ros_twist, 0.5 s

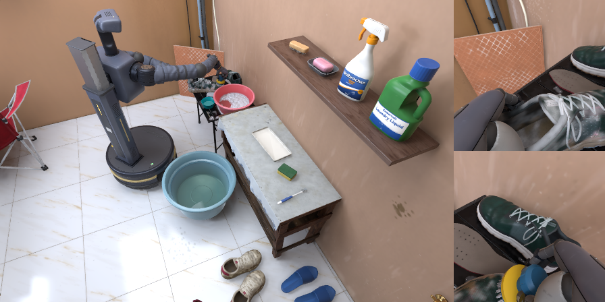R 708 -330 594, -8 15 -99, 86 -50 -15, 22, tips 15 29 123, 23 65 125, 6 66 124, -10 43 56, -22 42 51. L 605 -151 554, 23 -41 -88, -88 -48 0, 67, tips 14 -8 125, 20 -90 126, 4 -90 125, -13 -89 122, -27 -87 110. Base. Camera -865 -1318 1847, 56 34 -76, 51 -86 -1

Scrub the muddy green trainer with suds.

right_twist: {linear: {x: -0.007, y: 0.012, z: 0.002}, angular: {x: 0.00, y: 0.00, z: 0.00}}
right_gripper: {position: 0.006}
right_thumb: {thumb_x: 0.001, thumb_y: -0.004, thumb_z: 0.002}
right_index: {index_x: 0.000, index_y: 0.000, index_z: 0.000}
right_middle: {middle_x: 0.000, middle_y: 0.000, middle_z: 0.000}
right_ring: {ring_x: 0.000, ring_y: 0.000, ring_z: 0.000}
right_little: {little_x: 0.000, little_y: 0.000, little_z: 0.000}
left_twist: {linear: {x: 0.000, y: 0.000, z: 0.000}, angular: {x: 0.00, y: 0.00, z: 0.00}}
left_gripper: {position: 0.053}
left_thumb: {thumb_x: 0.000, thumb_y: 0.000, thumb_z: 0.000}
left_index: {index_x: 0.000, index_y: 0.000, index_z: 0.000}
left_middle: {middle_x: 0.000, middle_y: 0.000, middle_z: 0.000}
left_ring: {ring_x: 0.000, ring_y: 0.000, ring_z: 0.000}
left_little: {little_x: 0.000, little_y: 0.000, little_z: 0.000}
cmd_vel: {linear: {x: 0.000, y: 0.000}, angular: {z: 0.000}}
